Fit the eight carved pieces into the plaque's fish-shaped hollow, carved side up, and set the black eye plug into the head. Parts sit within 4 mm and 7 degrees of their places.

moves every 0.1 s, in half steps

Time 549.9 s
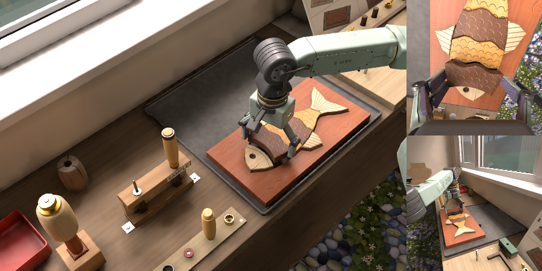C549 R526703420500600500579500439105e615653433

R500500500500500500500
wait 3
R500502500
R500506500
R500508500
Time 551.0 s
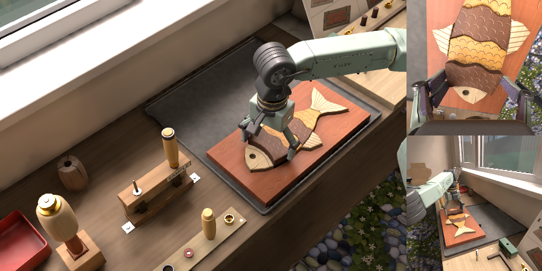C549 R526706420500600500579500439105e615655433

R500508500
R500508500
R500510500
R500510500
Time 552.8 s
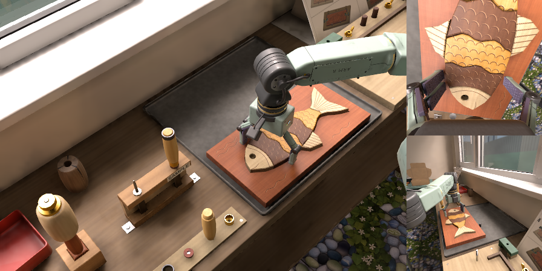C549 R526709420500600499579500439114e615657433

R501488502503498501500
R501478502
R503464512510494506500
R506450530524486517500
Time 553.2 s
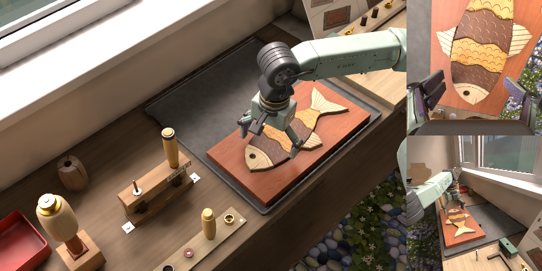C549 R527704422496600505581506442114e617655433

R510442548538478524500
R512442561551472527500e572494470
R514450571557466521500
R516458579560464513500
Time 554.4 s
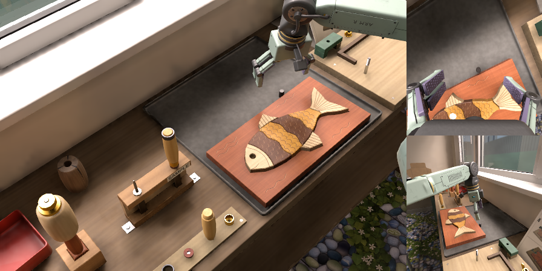C549 R539696469494599513597503524114e628647427

R510530531463482483500
R505534515480490492500
R503526505
R501512502
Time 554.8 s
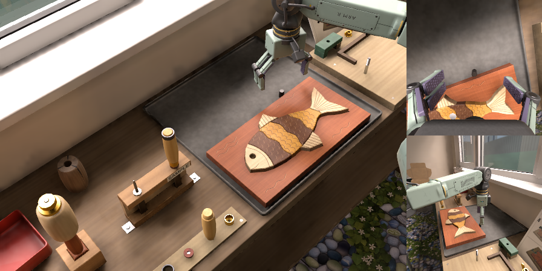C549 R540701472500600499595501530114e620650431

R500504500
hold
hold
hold
R500502500499500498460
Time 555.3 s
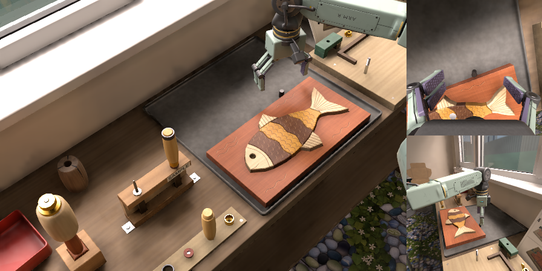C549 R540702472500600500595500530114e620650431

R500504500499500498460
R500506500500500500460
R500506500500500500460
R500506500500500500460
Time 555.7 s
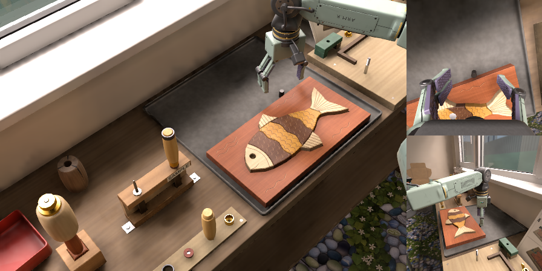C549 R540703472500600500595500530088e620650431

R498506501500500500460
R500506500500500500460
R500506500500500500460
R500506500500500500460
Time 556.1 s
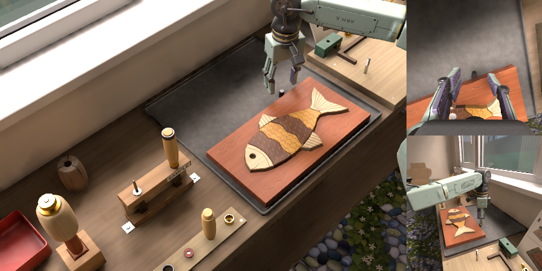C549 R540704472500600500595500530052e620651431

R500506500500500500463
R500504500
R500504500
R500506500
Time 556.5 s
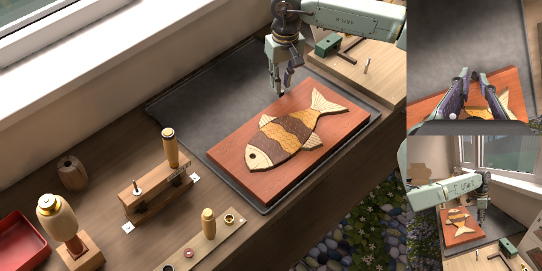C549 R540705472500600500595500530019e620651431

R500506500
R500506500
R500506500
R500510500
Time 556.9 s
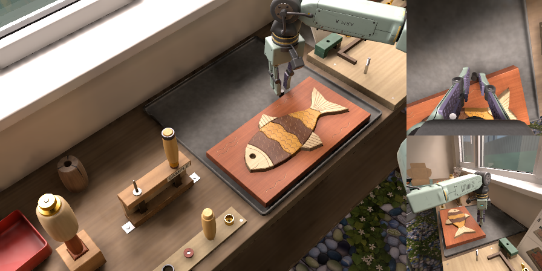C549 R540706472500600500595500530019e620652431

R500514500
R500514500
R500510500
R500506500
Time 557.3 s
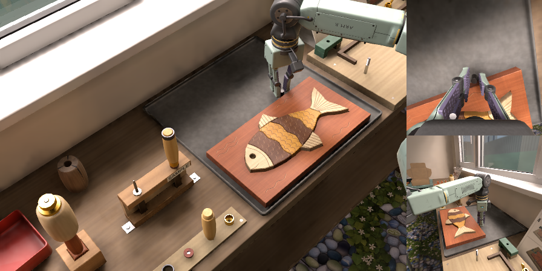C549 R540709472500600500595500530019e620653431

hold
hold
hold
R500500500500500500490
hold
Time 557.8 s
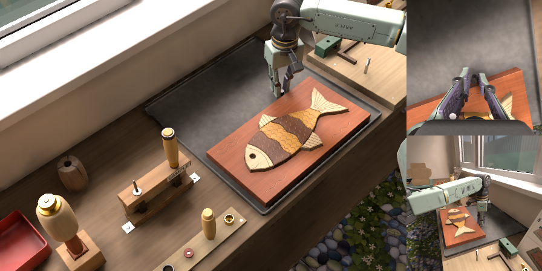C549 R540709472500600500595500530016e620653431

hold
hold
hold
R500500500500500500495
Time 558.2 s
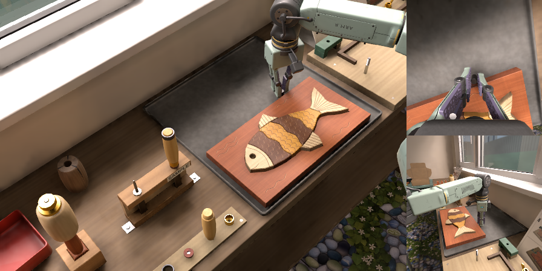C549 R540709472500600500595500530013e620653431

R500492500
R500482500
R496466491
R488450475
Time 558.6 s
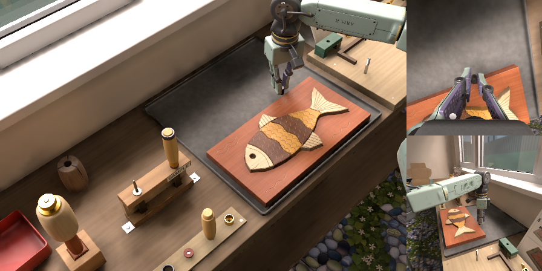C549 R539704471500600500595500530013e620651431

R478446451
R467454423
R460468404
R457478397
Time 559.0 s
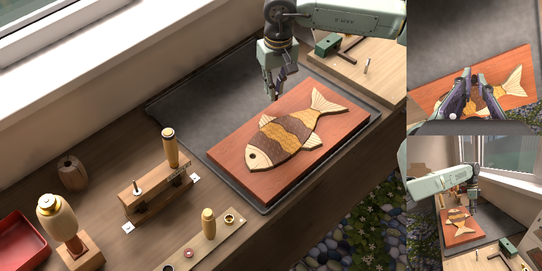C549 R532695455500600501595500530013e619646431

R457486397
R455490393
R455494393
R456500395
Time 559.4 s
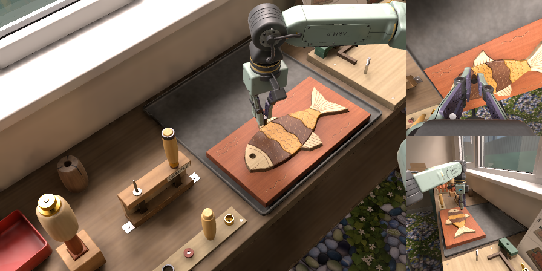C549 R523694432500600500595500530013e613642432

R458508405
R463514415
R474520442
R488526470
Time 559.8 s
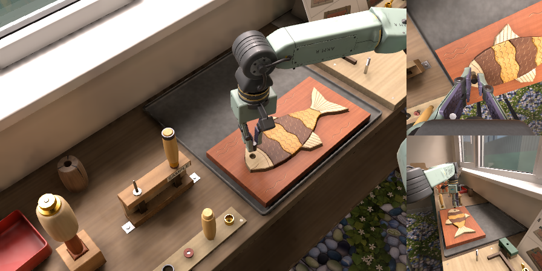C549 R516697417500600500595500530013e605641433

R497522493
R500512500
hold
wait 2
R501502502
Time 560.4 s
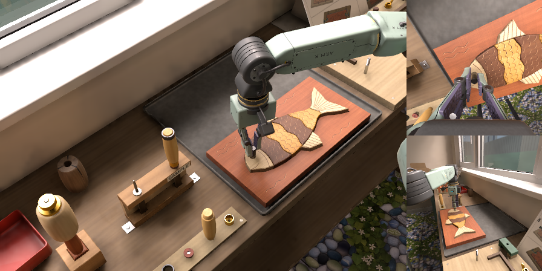C549 R516699417500600500595500530013e604643434

R501506502
R500510500
R500512500
R500512500
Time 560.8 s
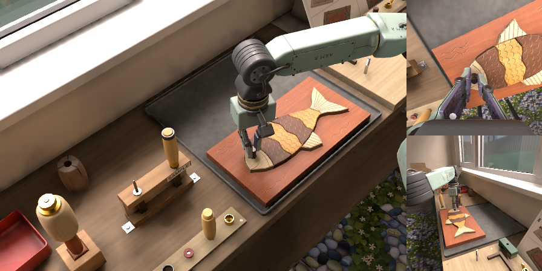C549 R516701417500600500595500530013e604643434

R500510500
R500510500
R500512500
R500510500
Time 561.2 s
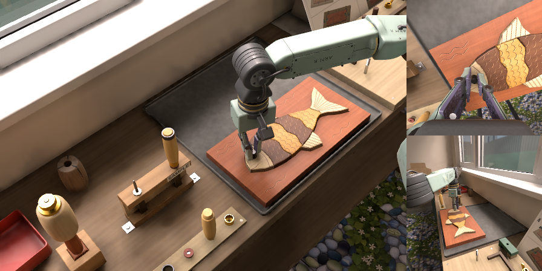C549 R516703417500600500595500530013e605644434

R500506500
R500504500
hold
hold
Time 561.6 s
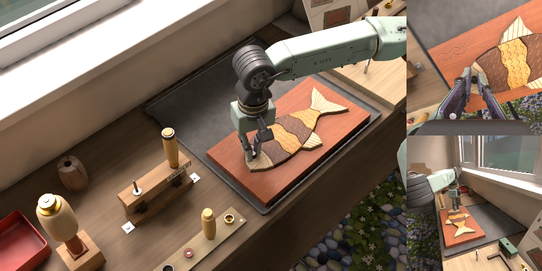C549 R516704417500600500595500530013e605645434

R500500500500500500540
R500500500500500500540
R500500500500500500540
R500500500500500500540
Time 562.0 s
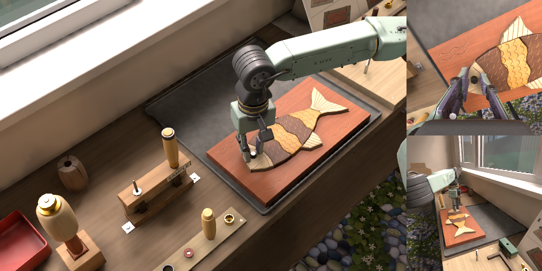C549 R516704417500600500595500530028e605645434

R500500500500500500540
R500500500500500500540
R500500500500500500535
hold
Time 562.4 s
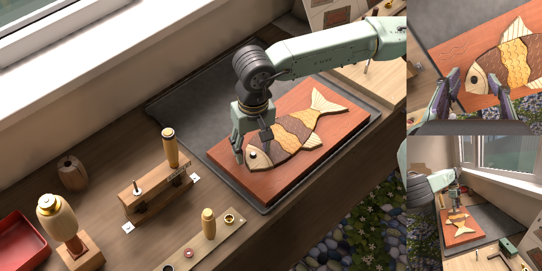C549 R516704417500600500595500530064e605645434

hold
hold
hold
R500498500
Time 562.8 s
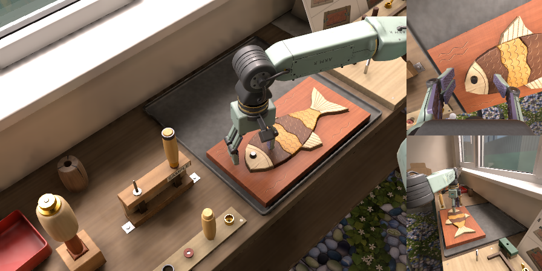C549 R516704417500600500595500530081e605645434

R500494500
R500486500
R500476500
R500458500504500505500
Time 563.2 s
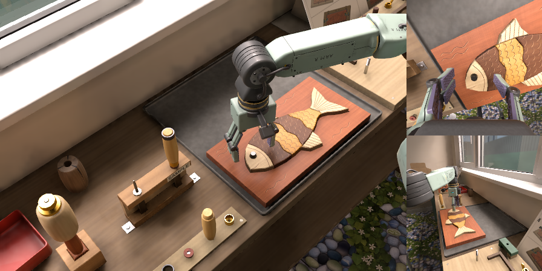C549 R516700417500600500595500530081e605644434

R501440497510500511500
R506426495521500521500
R508418494531500532500e558470478
R509420491537500540500
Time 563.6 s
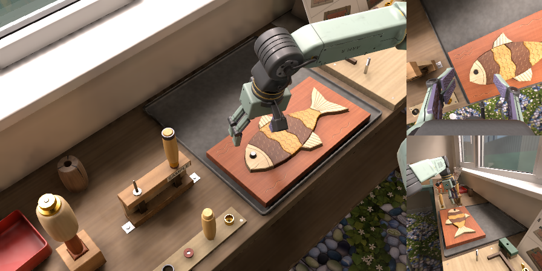C549 R517684416482597517594512531081e612637431

R511428490538500542500
R509444491535500536500
R507456492528500531500
R505470496519500522500
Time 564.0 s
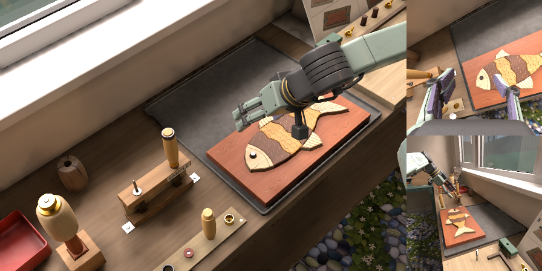C549 R519673414459583539589527536081e625635425

R504482498513500514500
R500492500
R499496498502500504500
R500498500501500502500
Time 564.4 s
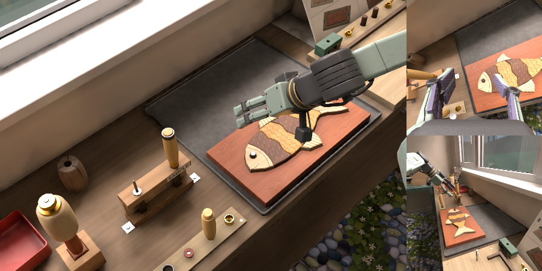C549 R519671413456579542588530537081e628635424

hold
hold
hold
hold
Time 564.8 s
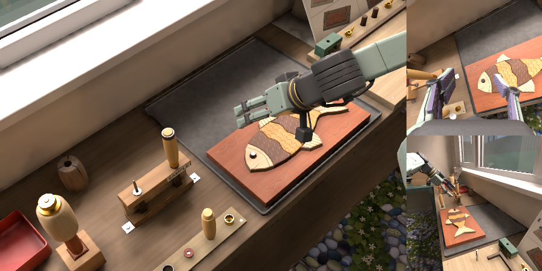C549 R519671414456579543588530537081e628635424

hold
hold
hold
hold
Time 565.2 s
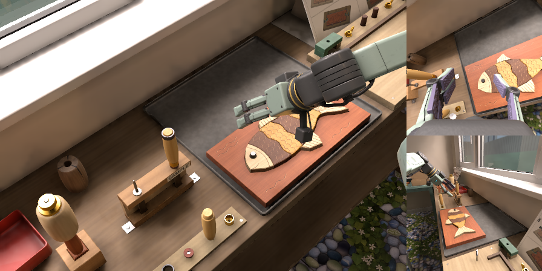C549 R519671414456579543588530537081e628635424

done
